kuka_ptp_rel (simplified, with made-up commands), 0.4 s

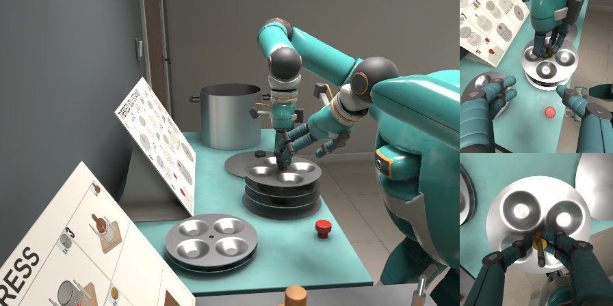R joints 139 57 -92 112 -63 81 21, 416 -66 993, -1 0 -100, -52 -85 1, 14, tips 0 -13 146, 12 16 146, -12 18 146. L joints 105 83 -51 128 -67 59 -101, 421 70 1065, 18 -65 -74, -98 -15 -11, 64, tips 0 41 146, 12 -40 147, -12 -40 147. Torso joints 401. Base. Camera 728 761 1356, -20 -91 -36, -98 22 -2

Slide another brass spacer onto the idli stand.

R: PTP_REL {A1 2.28, A2 0.40, A3 -0.49, A4 -0.93, A5 2.10, A6 0.88, A7 -1.11}
R: GRIP(45.9)
R: SET_thumb({thumb_x 0.0, thumb_y -18.7, thumb_z 0.2})
R: SET_index({index_x 0.0, index_y 19.1, index_z 0.4})
R: SET_middle({middle_x 0.0, middle_y 18.0, middle_z 0.4})
L: PTP_REL {A1 -6.47, A2 -2.13, A3 -0.68, A4 -17.57, A5 4.66, A6 4.52, A7 -22.58}
L: GRIP(64.5)
